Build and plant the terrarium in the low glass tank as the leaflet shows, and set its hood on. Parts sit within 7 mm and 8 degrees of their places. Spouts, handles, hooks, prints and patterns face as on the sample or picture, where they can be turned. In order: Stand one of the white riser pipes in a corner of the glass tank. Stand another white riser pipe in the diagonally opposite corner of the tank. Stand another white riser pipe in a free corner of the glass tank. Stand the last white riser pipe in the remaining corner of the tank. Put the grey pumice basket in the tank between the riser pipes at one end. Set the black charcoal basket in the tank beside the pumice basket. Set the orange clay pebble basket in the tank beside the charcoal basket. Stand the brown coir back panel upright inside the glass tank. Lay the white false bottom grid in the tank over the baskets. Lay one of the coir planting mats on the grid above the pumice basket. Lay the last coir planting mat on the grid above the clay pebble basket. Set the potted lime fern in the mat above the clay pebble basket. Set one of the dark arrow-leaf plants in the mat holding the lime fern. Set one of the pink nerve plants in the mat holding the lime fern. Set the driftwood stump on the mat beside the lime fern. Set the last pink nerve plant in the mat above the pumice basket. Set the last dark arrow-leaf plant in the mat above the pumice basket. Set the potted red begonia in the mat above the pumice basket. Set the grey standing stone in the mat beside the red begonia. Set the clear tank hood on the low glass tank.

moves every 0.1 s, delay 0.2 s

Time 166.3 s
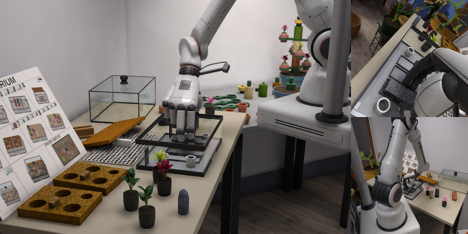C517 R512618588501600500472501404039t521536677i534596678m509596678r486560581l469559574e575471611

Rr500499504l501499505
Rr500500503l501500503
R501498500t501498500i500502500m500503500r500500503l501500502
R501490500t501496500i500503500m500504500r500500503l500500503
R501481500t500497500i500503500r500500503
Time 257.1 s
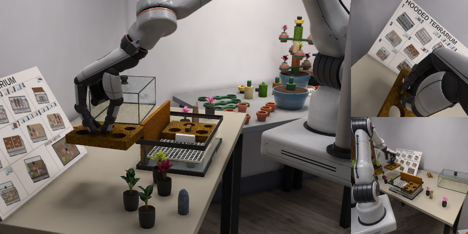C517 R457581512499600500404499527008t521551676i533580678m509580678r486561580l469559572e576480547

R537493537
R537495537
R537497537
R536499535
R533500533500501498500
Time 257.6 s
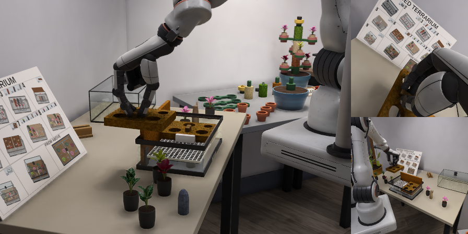C517 R477577531499600500404499527008t521551676i533580678m509580678r486561580l469559572e597471559

R531501531
R528503528
R526506526
R524509524
R517514517
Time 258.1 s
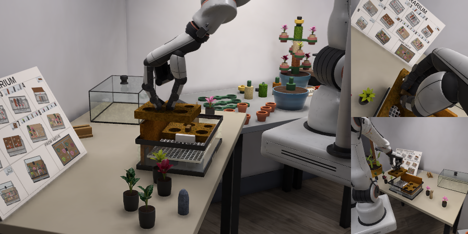C517 R494579548500600499404500528008t521551676i533580678m509580678r486561580l469559572e616469566

R509521508
R502523502
R501520501
R501512501
R501504501
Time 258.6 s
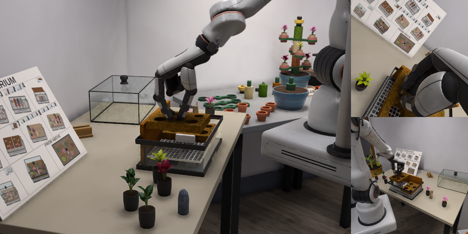C517 R500589553501600500404501528008t521551676i533580678m509580678r486561580l469559572e620469567

hold
hold
hold
R500501500501500500500
R500504500501499500500t501525491m499488495
R500505500501499500500
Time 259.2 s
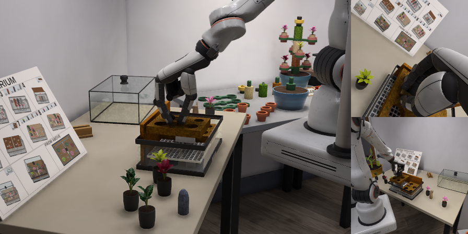C517 R500591554501600500404501528008t521551676i533580678m509580678r486561580l469559572e617469566

R501504501501499499500
R501504501
R501504501
R501504501
R501504500
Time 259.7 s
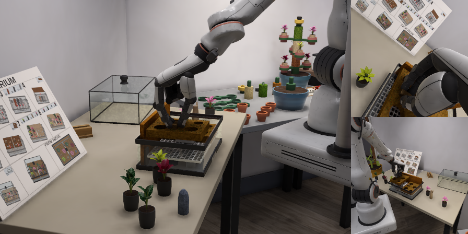C517 R500594553502600502404501526008t521551676i533580678m508580678r486561580l469559572e615469566

R500505500
R501505500
R501504500
R502504499
R502504498
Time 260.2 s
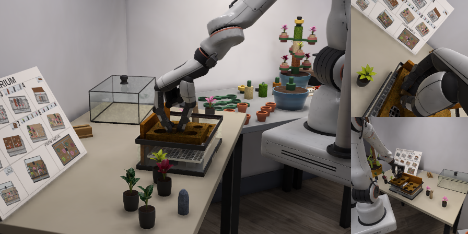C517 R500597553502600502404501526008t521551676i533580678m508580678r486561580l469559572e613469565

R502503498
R501503498
R501504499
R501504499
R501504500
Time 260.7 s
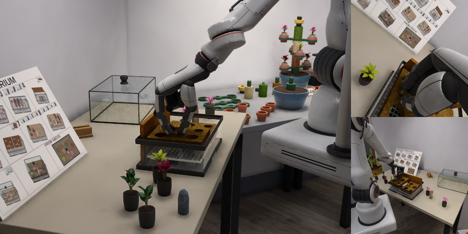C517 R501599552502600502404501526008t521551676i533580678m508580678r486561580l469559572e611469565

R501504501
R501505501
R501504500
R500504500
R500504501
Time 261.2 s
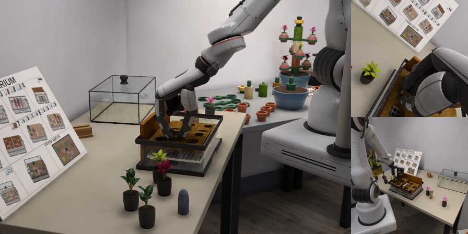C517 R501602552502600502404501526008t521551676i533580678m508580678r486561580l469559572e609469564

R501505501
R501505501
R500504501
R500504502
R501503501
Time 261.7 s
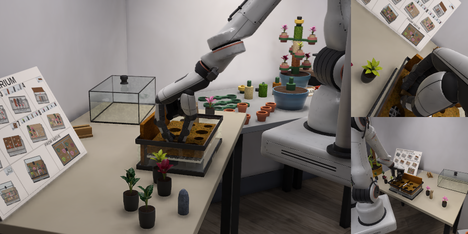C517 R501605552502600502404501526008t521551676i533580678m508580678r486561580l469559572e606469564

R501502501
hold
hold
hold
Rt500513496i499494498m500494497
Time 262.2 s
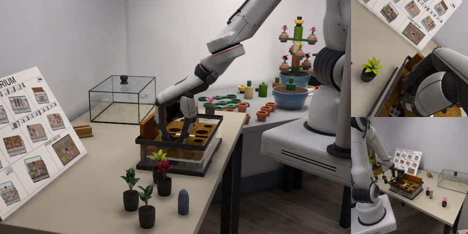C517 R500607552502600502404501526008t521551676i533580678m508580678r486561580l469559572e605470563

Rt500499500i500499500m500499500
Ri500501500m500501500
Rt500499500i500502500m500502500
Rt500499500i500503500m500503500
Rt500498500i500503500m500503500
Rt500494500i500506500m500508500r500497504l501498503
Rt500496500r500498504l501496505
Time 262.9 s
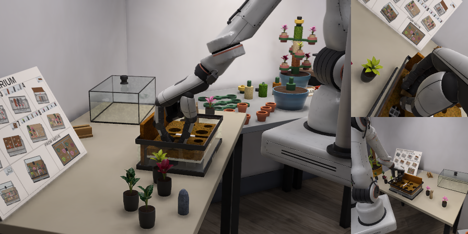C517 R501607552502600502404501526014t521548677i533583678m508583678r486561580l469559572e605470563

Ri501504500m501504500r500497509l501498507
Rr500499506l500499504
Rl500500503
Rr500500503l500500502
Rr500500503l501500502
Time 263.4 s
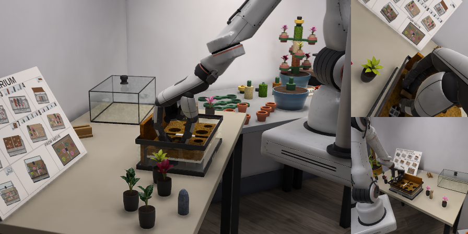C517 R501607552502600502404501526025t521543677i534589678m509590678r486558589l469556580e605470563

Rr500500503l501500502
Rr500500503l501500503
R501496500r500499502
R501488500501499500500
R500484500503498500500
R500484499504496500500
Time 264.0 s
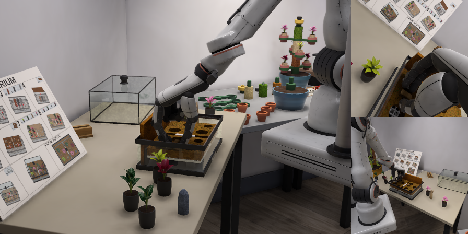C517 R501606552502600502404501527025t521543677i534589678m509590678r486558593l470556584e605469564

R500489499504496499500
hold
hold
hold
hold
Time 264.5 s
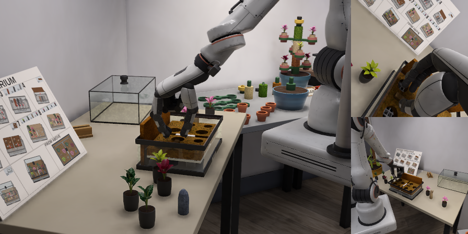C517 R500600552502600508402501522025t521543677i534589678m509590678r486557594l470556584e610469564

Rt501491500i497508500m497487494r500494498l502496498
R501499500
Ri497507500m499487494r500494498l502496499
Rm500488493r500496500l502498502
Rm500488493l502498502
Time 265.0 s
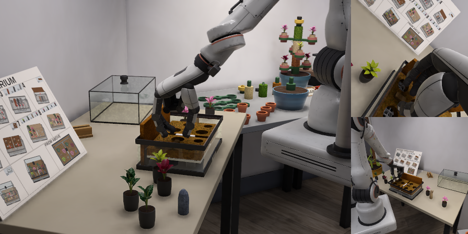C517 R500600552502600507402501522031t522535677i531596678m506578673r486551592l471552583e610469564

Rm500488492l502498503
Rm501489492l501499502
Rm501489491
Rm501490491
Rm500490491
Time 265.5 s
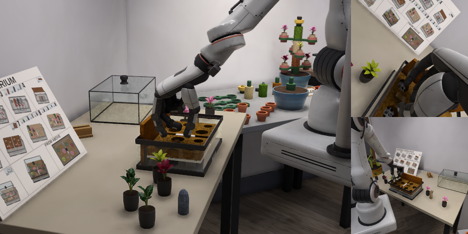C517 R500600552502600507402501522023t522534677i530598678m507559661r487548594l472549585e610469564

Rm500491490
Rm500491490
R501498501501500500500m500493490
R500493499503497499500m500495492
R498487497506494497500m500497494
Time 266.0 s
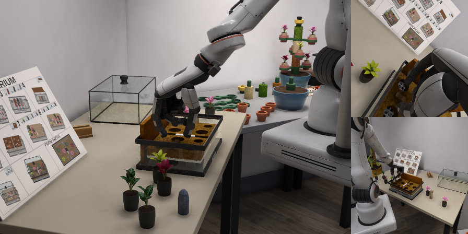C517 R500600552502600508402501522015t522534677i530598678m508543645r487548593l472549585e610469564

R496483495509492495500m500498494
R495481493511490492500m500499495
R494481491510489490500m500499495
R493483490509489488500m500500495
R492486490507489487500m500500495
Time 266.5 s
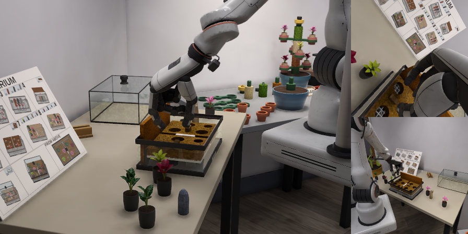C517 R499592550510597523401508508014t522533677i530598678m508540636r487548593l472549585e609469564

R490488489505488486500m500500495
R490490490503488486500m500500495
R490492490501489486500m500500495
R490494490499489486500m500500496
R490496490498488487500m500501496
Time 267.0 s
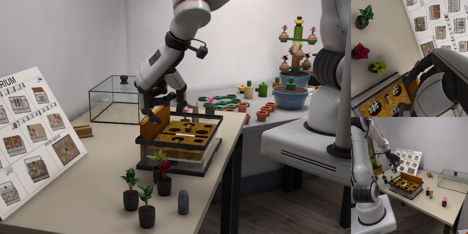C517 R494585545527589537406533489014t522534677i530598678m508540628r487548593l472549585e598471560

R491497490496487487500m500501496
R491498491495487488500m500501496
R491499492494488488500m500501496
R492500492493488489500m500501496
R492502492492487490500m500501496
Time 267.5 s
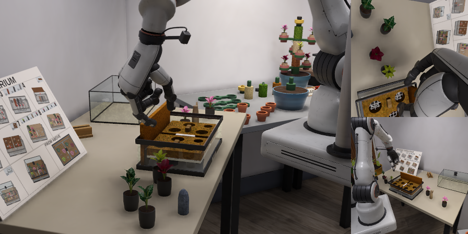C517 R489583539539583541423553466015t522534677i530598678m508541621r487548593l472549585e583476556

R492503492491487491500m500501496
R493504493490488491500m500501496
R493505494489488491500m500502496
R494506494488488492500m500502496
R494507494488488493500m500502496
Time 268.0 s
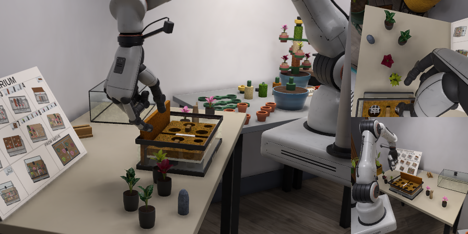C517 R485584534545581538445558440016t522534677i530598678m508543614r487548593l472549585e569483555

R495508496487489494500m500502496
R496509496486489495500m500502496
R496510497486490495500m500502496
R497510497486490495500m500502497
R497512498485491496500m500502497
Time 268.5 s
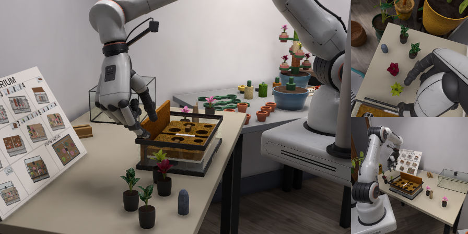C517 R481589530547584528468545417017t522534677i530598678m508547607r487548593l472549585e557492557

R498513499484492497500m500502497
R499513501485493497500m500502497
R500513501487494497500m500502497
R500510501490496498500m500502498
R501507501493498499500
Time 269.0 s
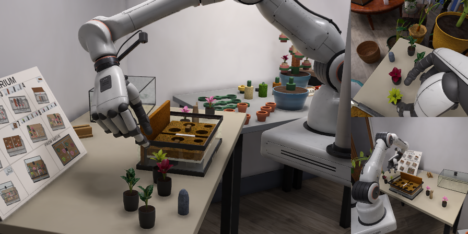C517 R480596529549586512486522403019t522534677i530598678m508550602r487548593l472549585e547501560

R501503500
hold
R501499500500500500500
hold
R501501501
R501508501
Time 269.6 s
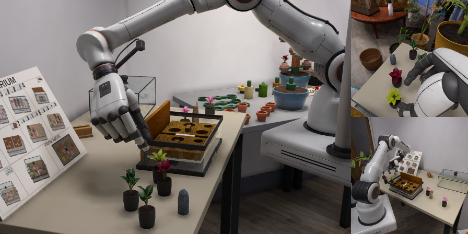C517 R480599528550586506489513401020t522534677i530598678m508552600r487548593l472549585e544506562

R501516500
R502523500
R503527500
R508526501
R512519501
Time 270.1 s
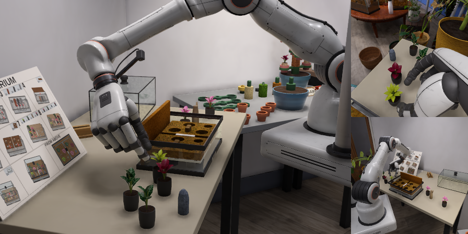C517 R480607529550586506489513401020t522534677i530598678m508552600r487548593l472549585e542508562

R514513501
R513509501
R511506501
R509504501
hold
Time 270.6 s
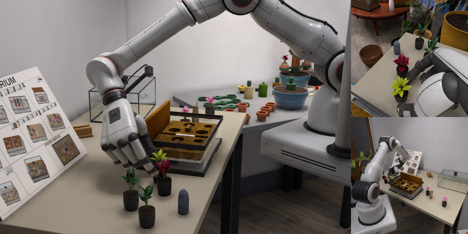C517 R486617529550586506489513401020t522534677i530598678m508552600r487548593l472549585e542508562

R502499500
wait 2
Rt499509500i500496501
Ri501496501
Ri501496501
Rt500504500i501496501
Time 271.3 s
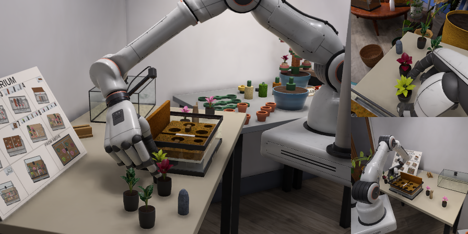C517 R487617529550586506489513401017t522536677i530597678m508552600r487548593l472549585e543507563

Rt501506499i501496500
Rt501507499i501495500
Ri500493499
hold
Rt501504499
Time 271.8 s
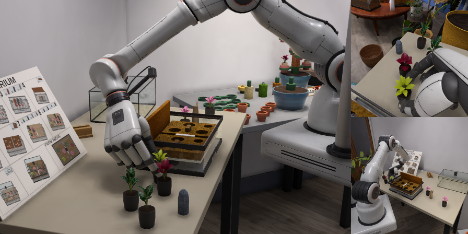C517 R487617529550586506489513401010t521542677i532595680m508552600r487548593l472549585e543507563

Rt501503499
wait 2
R501491500
R501481500
R501472500
R501467501500501500500
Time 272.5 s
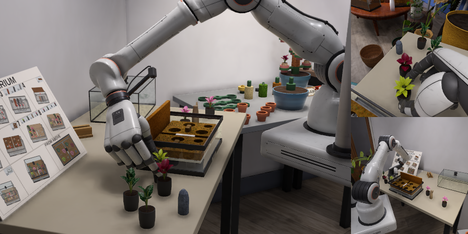C517 R487616529550586506489513401011t521541677i533594680m508552600r487548593l472549585e543506563

R503463503500507499500
R506463506500513499500
R511468511500517500500
R514475514500518500500
R516481516500518500500
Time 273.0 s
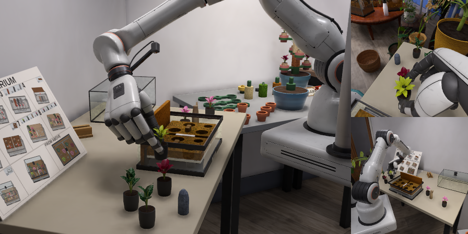C517 R488599530550586501479513403011t521541677i533594680m508552600r487548593l472549585e552496565

R517485518500518499500
R519489519500518499500
R519493519500518500500
R520496519501518500500
R520499519501518500500
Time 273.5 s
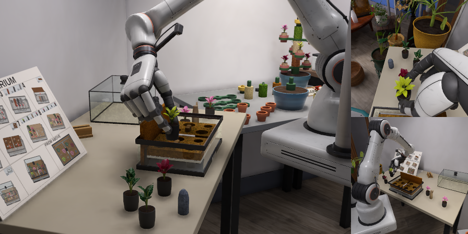C517 R496589538548586483446513417011t521541677i533593680m508552600r487548593l472549585e570482570

R521504520501518500500
R521509520500517500500
R519514517500516500500
R515517513501514500500
R510518508501510500500
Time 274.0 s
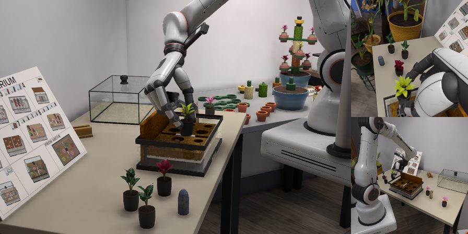C517 R507591548539586467421513440011t521541677i533593680m508552600r487548593l472549585e588474573

R505515505501507500500
R502508502
hold
hold
R501499501
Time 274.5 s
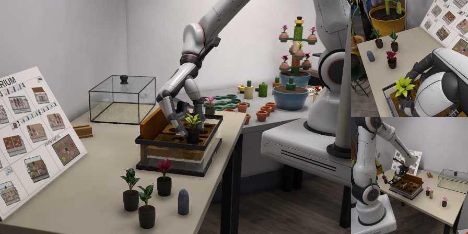C517 R511599551533586461411514456011t521541677i533593680m508552600r487548593l472549585e591473573

R500500501
R499500501
R499500501
R499500502
R499500502
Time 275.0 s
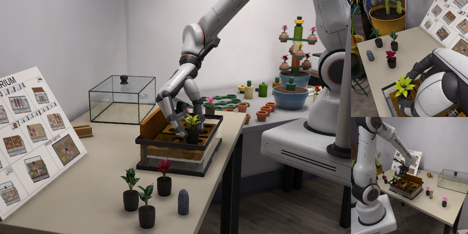C517 R510599552533587462412514455011t521541677i533593680m508552600r487548593l472549585e591473573

R500501501
R501502501
R501504501
R501506500
R501507500
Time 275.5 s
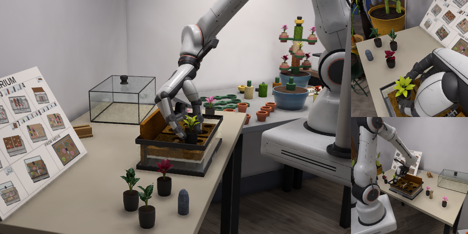C517 R510600552533587462412514455011t521541677i533593680m508552600r487548593l472549585e590473574

R501507500
R501506501
R501506501
R501505500500501500500
R501504500
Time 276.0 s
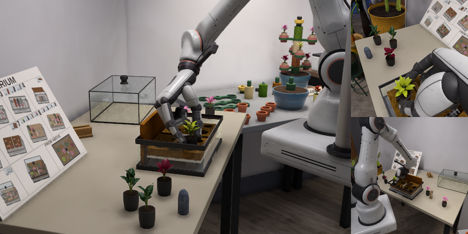C517 R510604552533586462412514455011t521541677i533593680m508552600r487548593l472549585e587474575

hold
hold
hold
Rt501489500i498504500
Rt502489500
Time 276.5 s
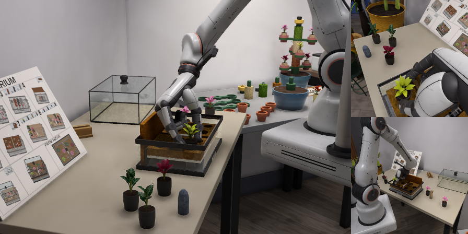C517 R510606552533586462411514456011t521541677i533593680m508552600r487548593l472549585e586475575

Rt502489500i498504500
Rt500498500i498504500
Rt499504500i499504500
Rt499506500
hold
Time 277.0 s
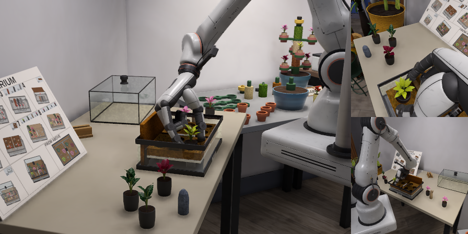C517 R510606552533586462411514456024t523529677i530598680m508552600r487548593l472549585e586475575

Ri501500500
Ri501500500
Ri500500499
hold
Ri500499499
R501499501i500497499
R498494504t500501500i500497499
R496489508
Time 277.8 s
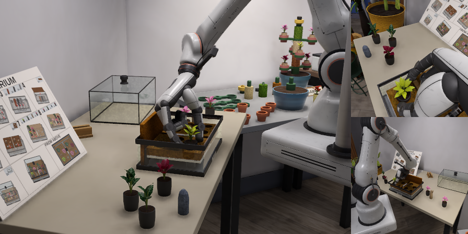C517 R510606552533586462411514456020t522535677i530600679m508552600r487548593l472549585e586475575

R495483509
R495478508i500499500
R497472505
R498468500
R496468489501504497500
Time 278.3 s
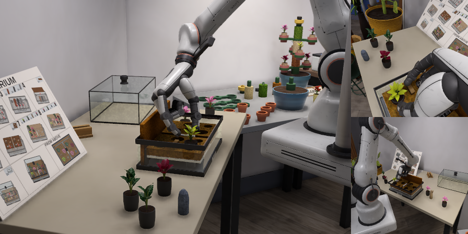C517 R507598556532587462411514456017t522536677i530597678m508552600r487548593l472549585e588474575

R493473478502509494500
R488482470502513493500
R484490466502515492500
R482495466502516492500
R481496468501517493500
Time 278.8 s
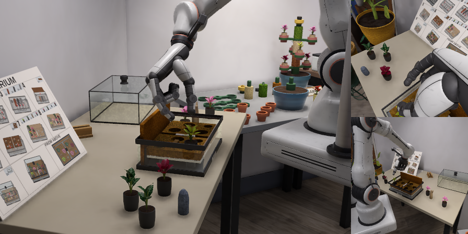C517 R502584546534585459407523471017t522536677i530597678m508552600r487548593l472549585e597471570

R483498469501517494500
R484498471500517494500
R486498471499518495500
R488499472499519496500
R491500473500519497500
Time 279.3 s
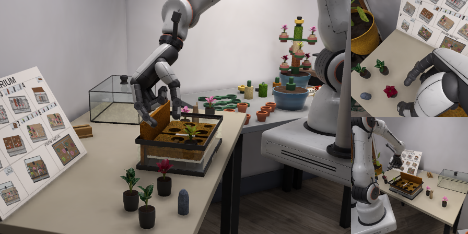C517 R492583528532581450407537501017t522536677i530597678m508552600r487548593l472549585e594471566

R493500475500518498500
R495499475500518499500
R497500476500518499500
R499500478500518500500
R501499480501518500500
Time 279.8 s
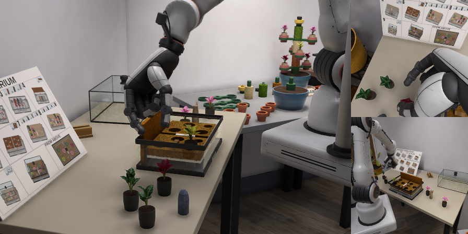C517 R486583513517579442415542532017t522536677i530597678m508552600r487548593l472549585e595471562

R503499481501517500500
R504501482501516501500
R505501483502516501500
R506500483503516501500
R507501483503517501500
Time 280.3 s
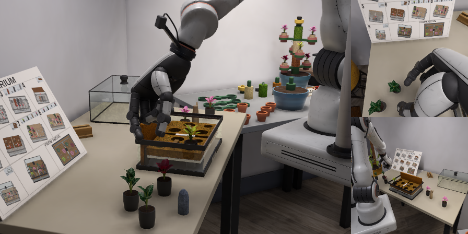C517 R486584502497581441429540558017t522536677i530597678m508552600r487548593l472549585e598471559

R508502482504518501500
R508501483504518502500
R508501483504517502500
R509502483505517501500
R509503482506518501500
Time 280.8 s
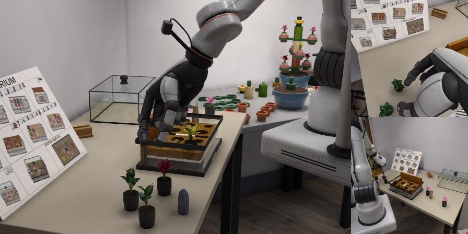C517 R488584493477584451451533581017t522536677i530597678m508552600r487548593l472549585e598472553

R508504482506518500500
R508505482505517500500
R508506481506517500500
R506507480506517499500
R504509480506516499500
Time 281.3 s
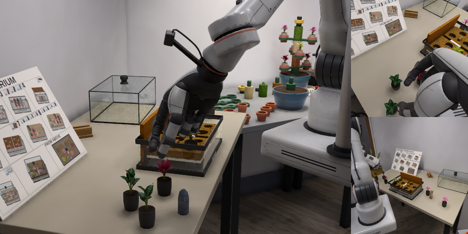C517 R492586484462588471480523595017t522536677i530597678m508552600r487548593l472549585e591476540

R503512482506515499500
R502514485504513499500
R500513490503509499500
R500510496501505499500
R501505500500502499500
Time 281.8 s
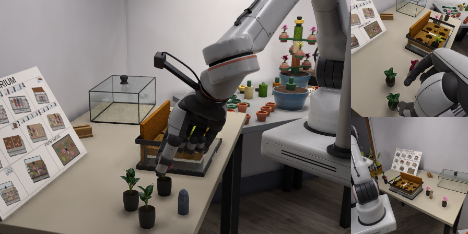C517 R493592475458590493508512599017t522536677i530597678m508552600r487548593l472549585e581489521

hold
R500499501
hold
Rt499498500i500502500
hold
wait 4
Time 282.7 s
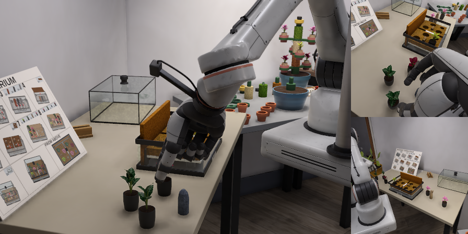C517 R493594474458591495511511599020t521534677i530599678m508552600r487548593l472549585e579492518

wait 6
R500499501
R499499501
hold
hold
hold
R501507502
R502516502
R502524502
